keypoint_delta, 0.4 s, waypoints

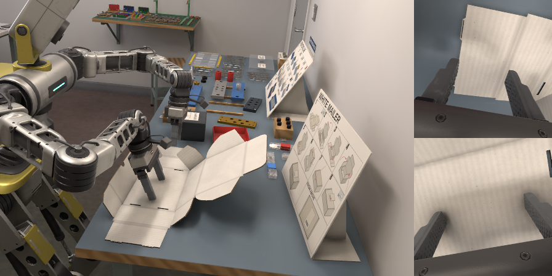R -104 660 1055, 35 93 -5, -14 0 -99, 100. L -65 630 1312, -4 99 -14, -13 -15 -98, 60. Base. Camera 677, 3 43 90, 100 -7 0

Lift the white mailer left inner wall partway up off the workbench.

R502512500496501496498502505 L498504499508507517510495518 B500500500
